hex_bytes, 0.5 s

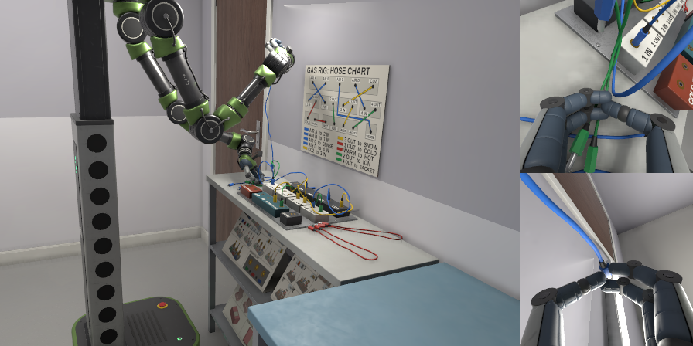R 66 -118 1728, -22 -50 84, -84 -34 -42, 0, tips 0 -9 129, 12 11 131, -12 -1 129. L 10 471 1689, 46 71 -53, -53 -26 -81, 0, tips 0 2 127, 12 -2 129, -12 -2 128. Base. Camera 1334, 1 24 97, 100 -3 0

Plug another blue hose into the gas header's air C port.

6B08A38E7800800800FFF800800800800800800800800800800800800800800800FFF800800800800800800800800800800800800
